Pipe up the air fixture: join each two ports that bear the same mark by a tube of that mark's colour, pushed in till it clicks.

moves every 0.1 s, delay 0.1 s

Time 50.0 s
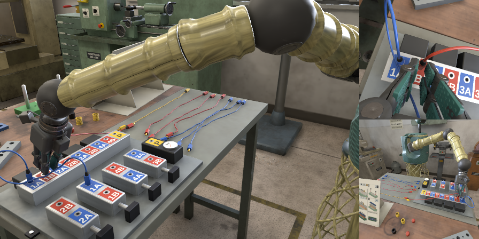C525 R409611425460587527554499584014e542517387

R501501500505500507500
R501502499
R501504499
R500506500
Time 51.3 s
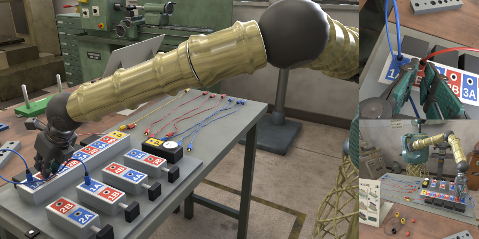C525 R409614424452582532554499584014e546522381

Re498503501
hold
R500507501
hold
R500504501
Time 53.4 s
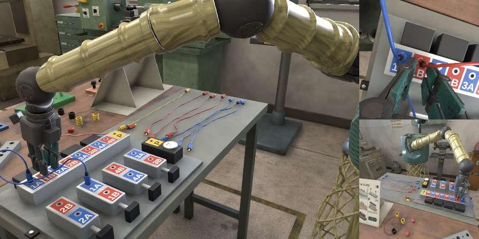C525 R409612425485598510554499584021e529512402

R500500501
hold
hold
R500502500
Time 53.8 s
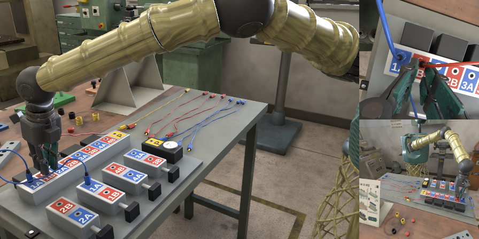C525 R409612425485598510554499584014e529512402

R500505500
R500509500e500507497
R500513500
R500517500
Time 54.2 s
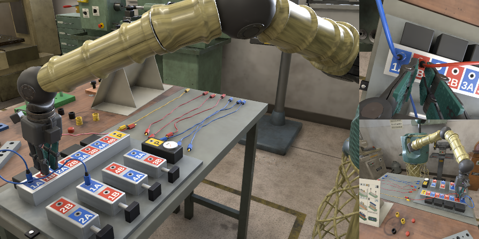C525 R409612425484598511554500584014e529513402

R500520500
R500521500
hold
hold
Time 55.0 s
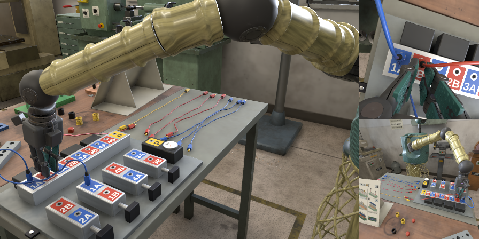C525 R409613425482598511554500584014e529514401

R500523501
hold
hold
R500518500
R500512501
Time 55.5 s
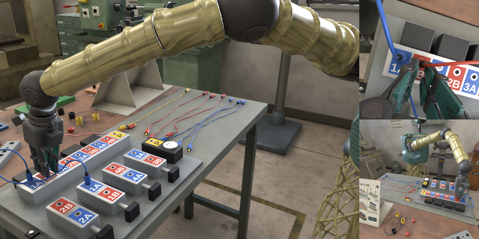C525 R409613425482598512554500584014e529515400

R500506501
R500501501
R500499501
R500498500
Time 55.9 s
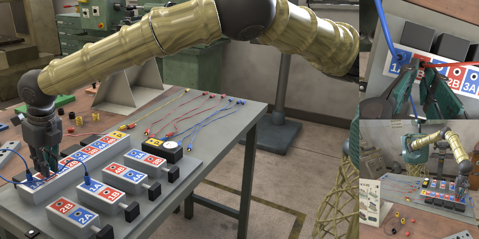C525 R409613425484598511554499584014e529513402

hold
hold
R500498500500500500510
R500498500500500500507
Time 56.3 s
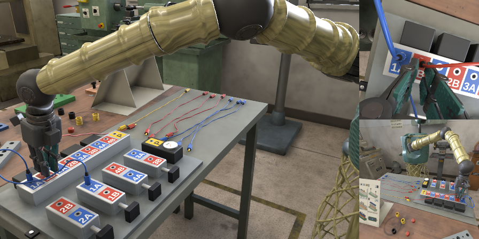C525 R409613425485598511554499584014e529513402

hold
R501501500
R502495499
R505483497e507491496
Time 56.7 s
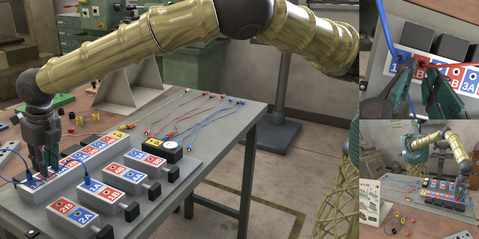C525 R409613425485598511554499584021e529513402

R508471495e512485494
R510463494e515480495
R511466498500499499500e513479499
R511476507499497498500e508480504
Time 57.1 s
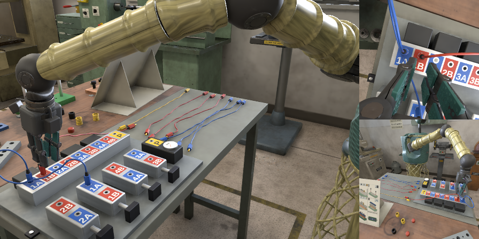C525 R411602423485598510554499584021e533507400

R512488519497494496500e500480513
R514494530496490493500e493478525
R516497537495487490500e488479533
R516499537495485489500e486483535
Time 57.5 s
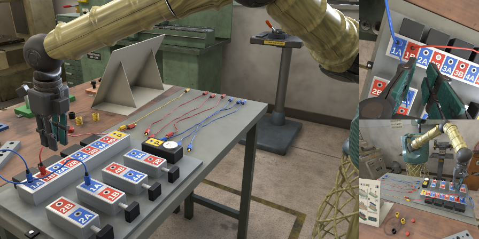C525 R417595431490599506546499589021e534497406

R515501537496485489511e485487534
R515502537496486489500e484492533
R514502539497486489500
R514503540498486488500
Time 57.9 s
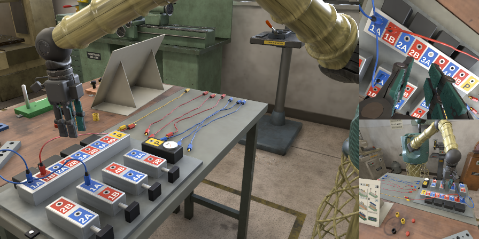C525 R424595447506600498525500597032e528491421

R513503539498486488500
R513504537499486488500
R513504537500485489500e486508520
R513503537501485489500
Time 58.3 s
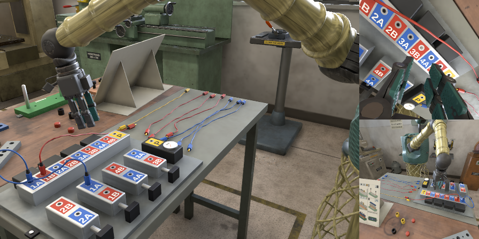C525 R429597465524597499504500600032e521491434

R513503537501486488500
R513504536502486488500
R512505536502486489500
R512504535503486489500e490514507
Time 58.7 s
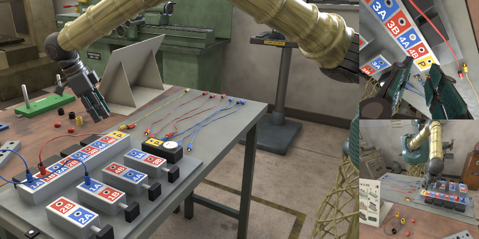C525 R435599481540591507482500598032e516495442

R513504536504486489500
R512504535505485489500
R512505535505485489500
R512505534505486490500
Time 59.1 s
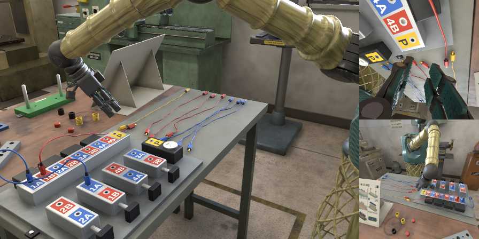C525 R440601495550584519464501593032e512501445

R513506534506486491500
R513506533507485491500e496515490
R513508531507485491500
R512511531508485491500
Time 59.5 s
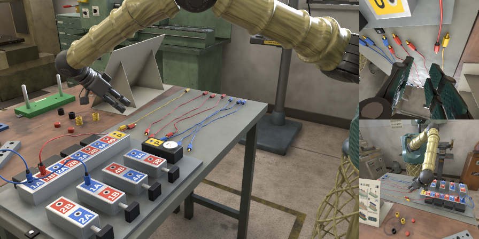C525 R445604513557572539442501582032e509506445

R511515529508486492500
R510520524508487493500
R507523516506490495500
R503525506504494498500
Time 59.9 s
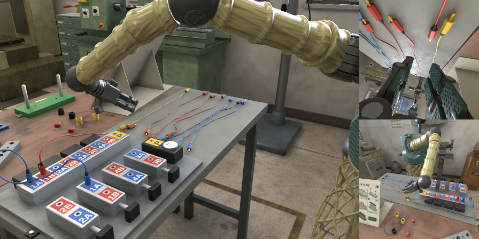C525 R450610525555559558427501568032e508514440

R501519500
R501508499501499500500
hold
hold
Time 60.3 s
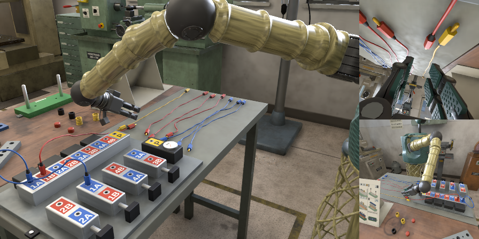C525 R451618527553556563423501564032e506520438

hold
R499510500500500500489
R499519501
R499519501e496515500
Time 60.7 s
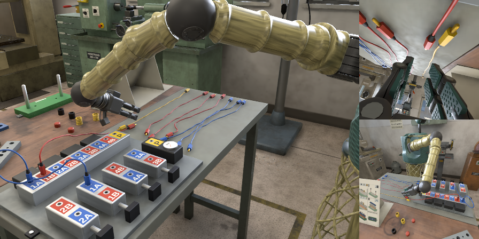C525 R451618527553556564423501564032e506521438

R500514500e498511498
R503509496
R505505493500501501500
R505503491500502501500
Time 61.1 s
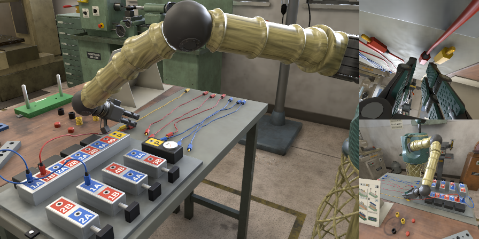C525 R450627527553556564423501564021e505527438

R505501489500503500500
R505500488500504500500
R504500488500504500500
R502500492
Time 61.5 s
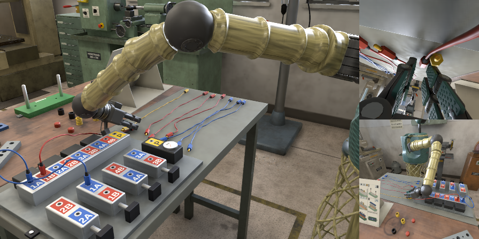C525 R452628522556556562426500567021e505526436

hold
hold
hold
hold
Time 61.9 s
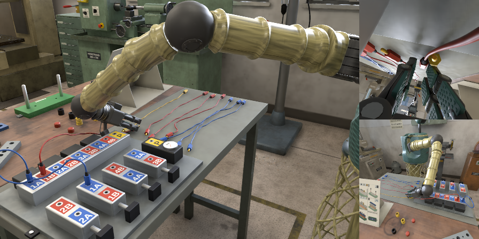C525 R453628520557556561427500569021e505527436

R501500502500500501540
R501500504500500501540
R501501505499500500540
R500501505499500499522
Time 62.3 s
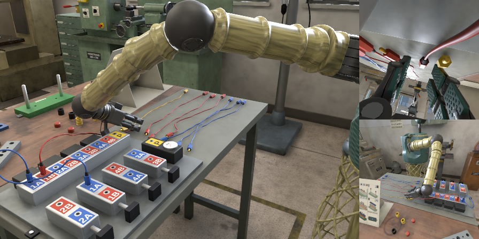C525 R453628521556556560427499569055e505526436

R500500504500500500500
R501499504
R501496503
R501492501
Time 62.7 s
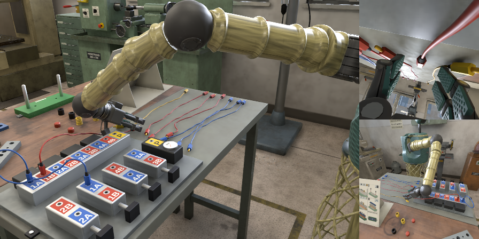C525 R453628523556556560427500568064e505526437

R500490498
R499489496500500500468
R499490495
R499493494
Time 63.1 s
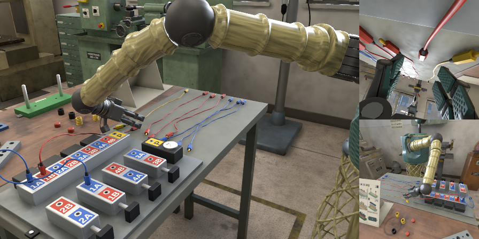C525 R453624522557556560427500569059e506524437

R500496496
hold
hold
hold
hold
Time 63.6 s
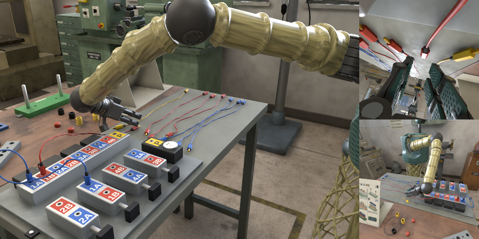C525 R452622521557556560427500569032e506522436

hold
R499506497500496500490
R498512496501493500500
R499514497
R500513499
